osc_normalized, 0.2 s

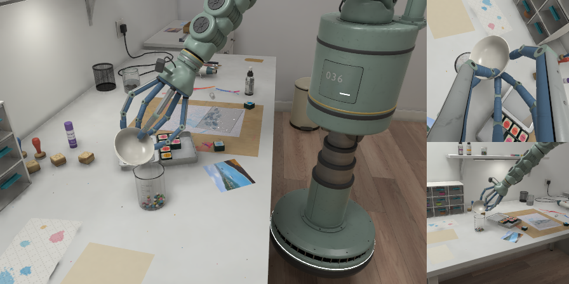R 740 -217 155, 64 -18 -75, -59 -75 -32, 4, tips 0 -3 190, 41 -13 192, 7 9 192, -7 9 192, -41 -13 192. Camera 1143 381 553, -64 -58 -51, -67 74 0

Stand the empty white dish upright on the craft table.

[0.008, 0.037, -0.009, 0.230, -0.001, 0.005, 0.97, 0.000, 0.000, 0.000, 0.000, 0.000, 0.000, 0.000, 0.000, 0.000, 0.000, 0.000, 0.000, 0.000, 0.000, 0.000]
